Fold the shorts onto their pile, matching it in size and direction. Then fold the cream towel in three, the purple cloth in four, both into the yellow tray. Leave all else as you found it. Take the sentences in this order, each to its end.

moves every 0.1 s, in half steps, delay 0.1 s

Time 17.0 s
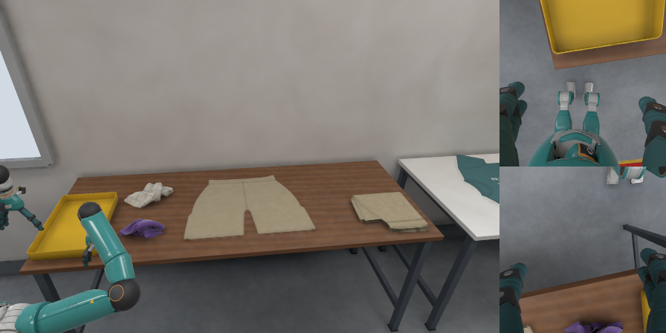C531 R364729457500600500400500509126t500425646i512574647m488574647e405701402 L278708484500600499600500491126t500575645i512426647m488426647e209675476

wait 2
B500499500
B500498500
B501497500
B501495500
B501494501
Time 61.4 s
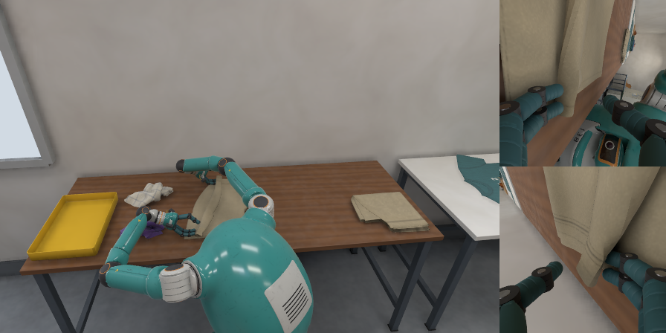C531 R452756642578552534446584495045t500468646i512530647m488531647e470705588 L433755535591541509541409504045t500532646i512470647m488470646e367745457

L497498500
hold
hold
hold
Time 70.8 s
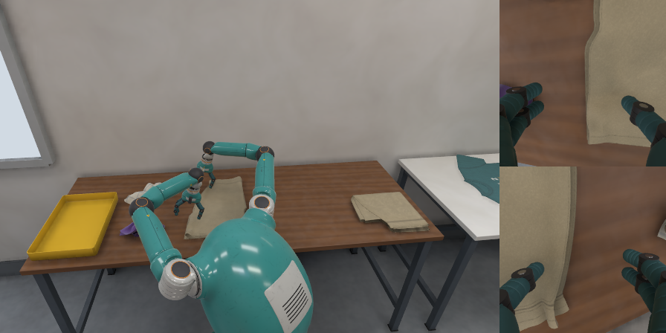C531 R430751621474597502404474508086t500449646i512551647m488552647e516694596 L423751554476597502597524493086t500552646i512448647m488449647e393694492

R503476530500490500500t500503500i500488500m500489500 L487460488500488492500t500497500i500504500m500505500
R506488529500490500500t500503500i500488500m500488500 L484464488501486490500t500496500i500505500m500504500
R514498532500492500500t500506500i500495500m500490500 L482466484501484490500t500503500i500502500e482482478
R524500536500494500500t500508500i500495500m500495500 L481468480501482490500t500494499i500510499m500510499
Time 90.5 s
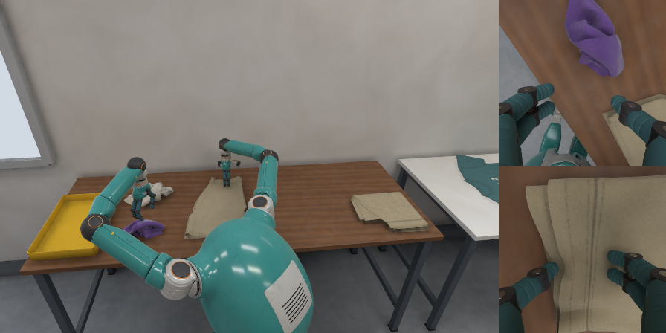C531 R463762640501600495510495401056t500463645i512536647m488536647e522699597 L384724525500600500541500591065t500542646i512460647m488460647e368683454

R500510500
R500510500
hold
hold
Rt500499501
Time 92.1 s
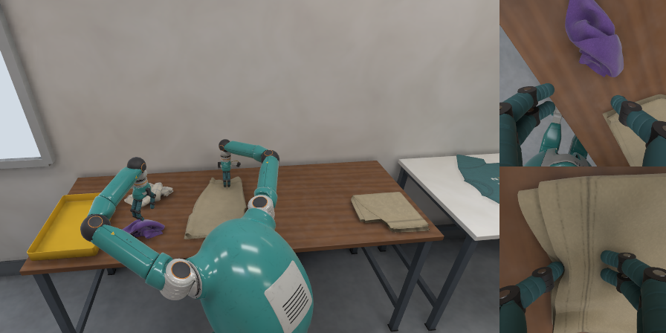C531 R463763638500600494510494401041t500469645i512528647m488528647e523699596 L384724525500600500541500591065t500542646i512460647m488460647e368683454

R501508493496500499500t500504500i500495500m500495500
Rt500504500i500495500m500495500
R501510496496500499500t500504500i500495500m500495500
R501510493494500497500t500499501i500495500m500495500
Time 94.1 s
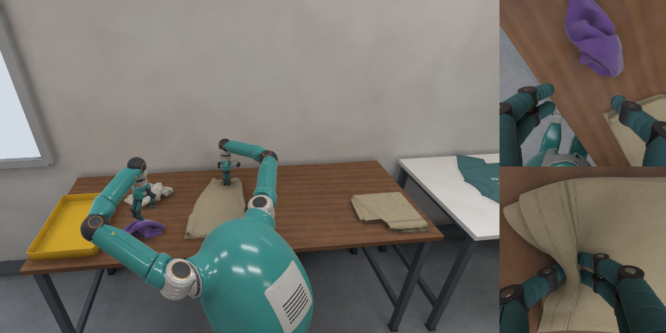C531 R464762635502599484510484402007t500476644i512501645m488500645e521700597 L384724525500600500541500591065t500542646i512460647m488460647e368683454

Rm500483491
hold
hold
Rt500523491
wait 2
R501486496503500500500
R502466491506500500500
R502456489507500501500i500482490m500483491
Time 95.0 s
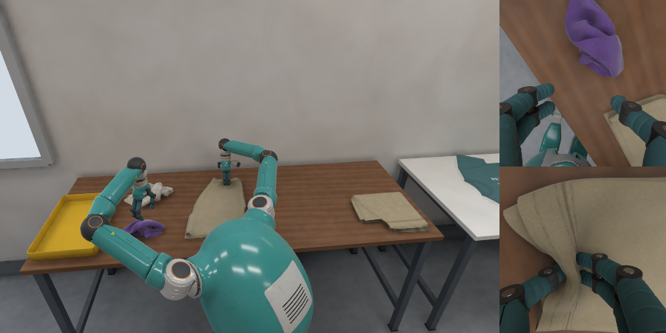C531 R464761634502599484510484402005t500477644i512499645m488499645e522700597 L384724525500600500541500591065t500542646i512460647m488460647e368683454

R501454484509500502500
R501454482510500501500
R502456480508500500500
R503458476508500500500m500483490
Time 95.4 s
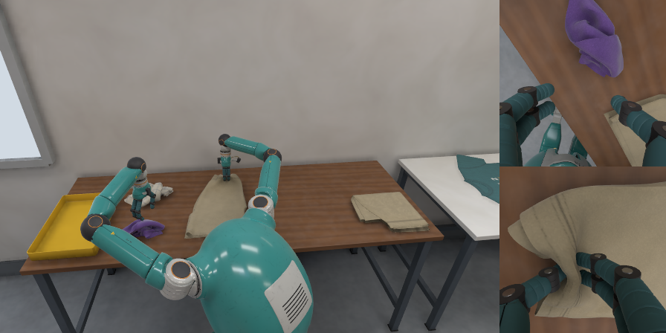C531 R464751631501600491510491401004t500477644i512498645m488499645e526697595 L384724525500600500541500591065t500542646i512460647m488460647e368683454

R505460474510500501500
R503458470510500501500
R503460467510500501500
R503462464510500501500
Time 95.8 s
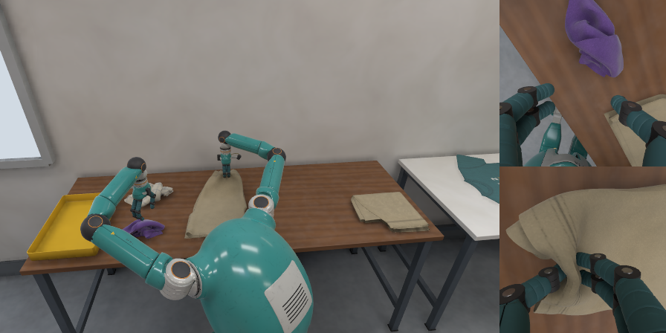C531 R465742625501600498510498401004t500477644i512498645m488499645e531695593 L384724525500600500541500591065t500542646i512460647m488460647e368683454

R507464463510500501500
R505466462510500501500
R504468460510500501500
R502474459510500501500
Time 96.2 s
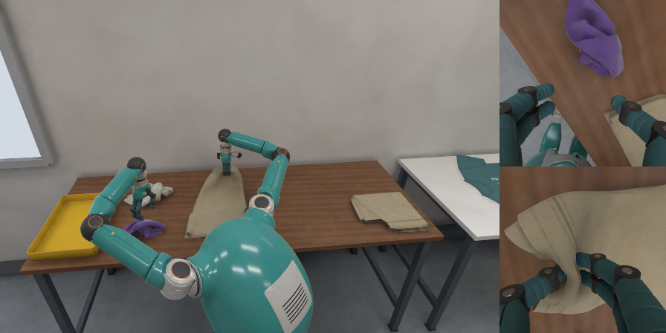C531 R466735618500600506510506401004t500477644i512498645m488499645e536693592 L384724525500600500541500591065t500542646i512460647m488460647e368683454

R505480459510500501500
R505484459510500501500
R504488457510500501500
R504490457510500501500
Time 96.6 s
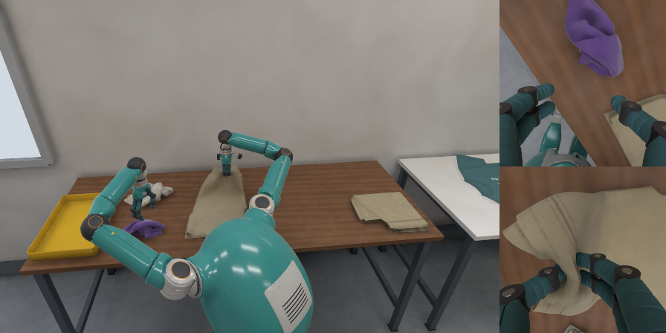C531 R467730609499599514510515402004t500477644i512498645m488499645e539693590 L384724525500600500541500591065t500542646i512460647m488460647e368683454

R505490456510500501500
R505492456510500501500
R505494453510500501500
R504492452510500501500
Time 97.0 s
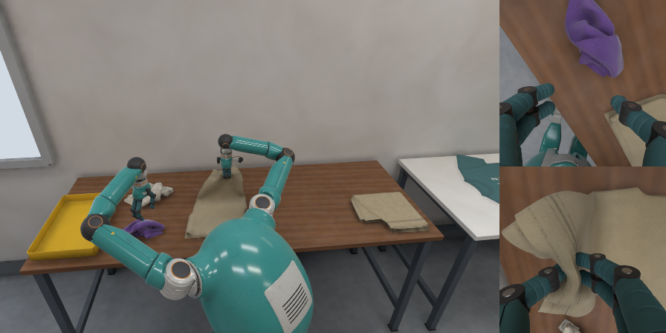C531 R468728599498597523510523403004t500477644i512498645m488498645e541692589 L384724525500600500541500591065t500542646i512460647m488460647e368683454

R505492450510500501500
R505494450510500501500
R505496447510500501500
R505498447510500501500
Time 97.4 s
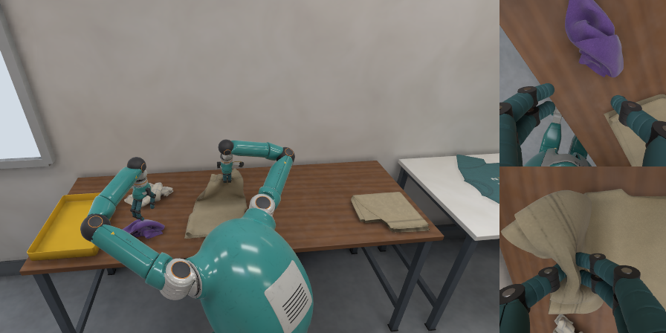C531 R469726589497595531510531405004t500477644i512497645m488498645e540691589 L384724525500600500541500591065t500542646i512460647m488460647e368683454

R505498450510500501500
R504500469
hold
R500500500
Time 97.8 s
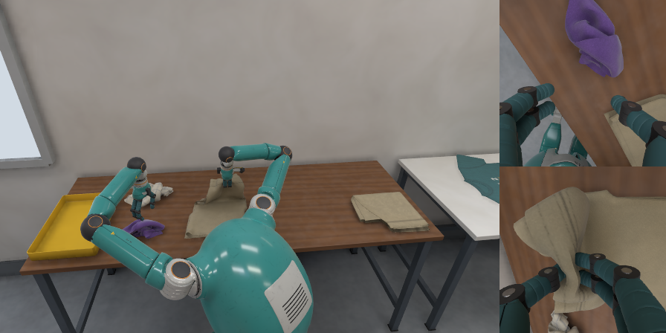C531 R470726579496593537509537408004t500477644i512497645m488498645e538690590 L384724525500600500541500591065t500542646i512460647m488460647e368683454

hold
hold
hold
hold
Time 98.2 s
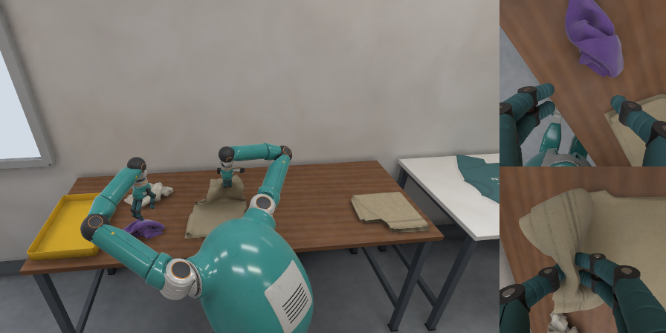C531 R470726579496593537509537407004t500477644i512497645m488498645e537690590 L384724525500600500541500591065t500542646i512460647m488460647e368683454

hold
hold
hold
hold
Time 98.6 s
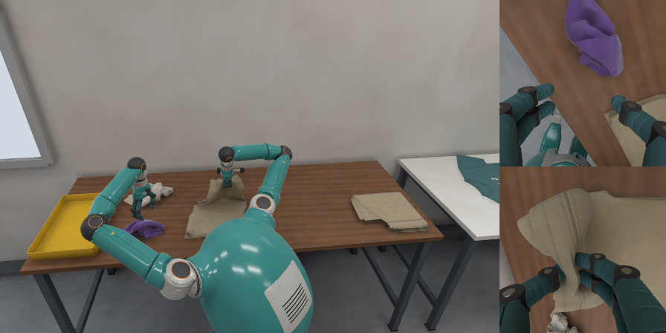C531 R470726579496593536509537407004t500477644i512497645m488498645e537690590 L384724525500600500541500591065t500542646i512460647m488460647e368683454

hold
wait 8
R497498500501498501500 L497500500 B499501499
R493498502 L496500499500498500500 B499501497
R492500503501498499500e496492499 L494500497 B498501496
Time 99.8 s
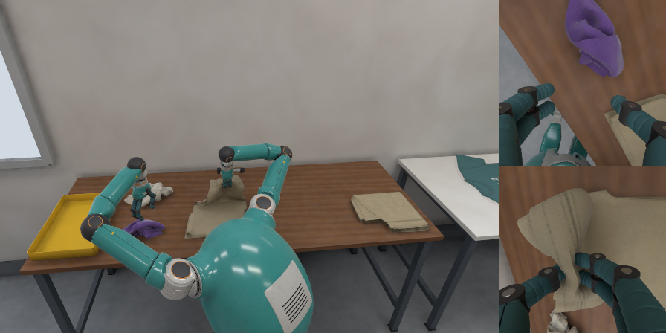C531 R470726579496593537510537408004t500477644i512497645m488498645e538690589 L384724525500600500541500591065t500542646i512460647m488460647e368683454

R490500505 L494500497500498500500 B498502495
R487498505500498500500 L494500497500498500500 B497503494
R485500505500496500500 L493498496500496500500 B497503492
R485500505501496501500 L490500496500496500500 B496504491
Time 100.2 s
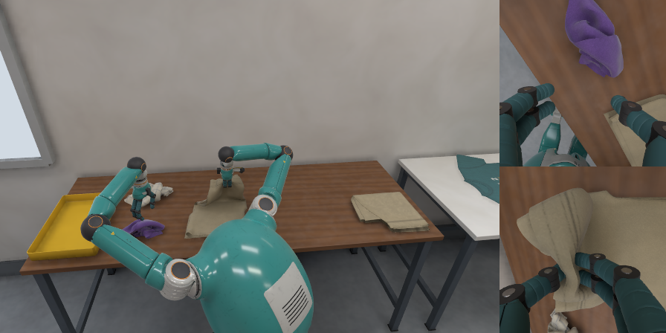C531 R469726579497593537510537408004t500477644i512497645m488498645e538688588 L384724525500600500541500591065t500542646i512460647m488460647e368684454

R483500509501496501500 L489500498500496500500 B496504490
R481498509500496500500 L487500493500496500500 B496504490
R478498509500494500500 L486500495500496500500 B495505488
R475500510500494500500 L486502495500494500500 B494506487
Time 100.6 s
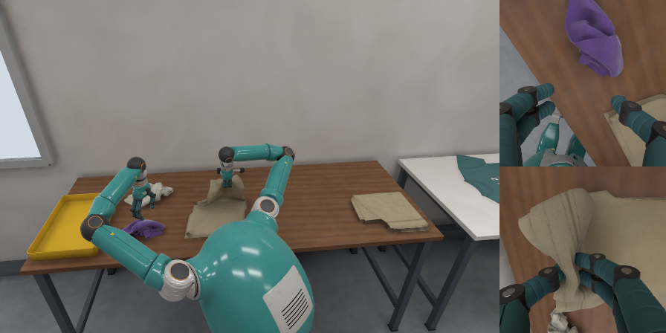C531 R470726580496593537510537408004t500477644i512497645m488498645e540688585 L384724525500600500541500591065t500542646i512460647m488460647e367684454

R473498508500494500500 L486500492500494500500 B494506486
R471498511501494501500 L484500494500494500500 B494506485
R470500515501494501500 L481500494500494500500 B493506484
R468500514500494500500 L481500494500494500500 B493507483
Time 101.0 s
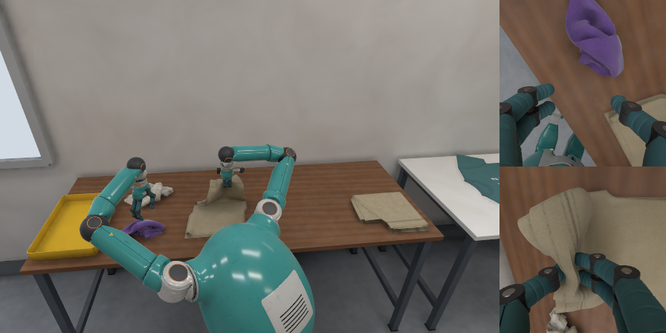C531 R469726579496593537510537408004t500477644i512497645m488498645e541687580 L384724525500600500541500591065t500542646i512460647m488460647e367684454

R467498513500492500500 L480498492500492500500 B492508482
R464500513501492501500 L478500491500492500500 B492508481
R464500513501492501500 L478500491500492500500 B492508481
R464498516500492500500 L479500494500492500500 B492508480
